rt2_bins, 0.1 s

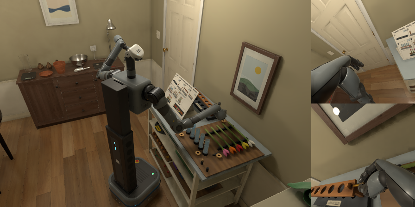R 608 -457 128, 39 81 -44, 80 -53 -26, 4, tips 17 37 123, 24 55 124, 6 59 124, -14 43 56. L 417 442 426, 0 0 -100, -100 0 0, 96, tips 17 13 122, 29 -106 123, 6 -107 125, -18 -107 121. Base. Camera -825 -1040 1186, 61 56 -56, 68 -74 0

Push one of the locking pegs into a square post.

0 128 128 128 128 128 128 255 128 128 128 128 128 128 128 128 128 128 128 128 128 128 128 128 128 128 0 128 128 128 128 128 128 128 128 128 128 128 128 128 128 128
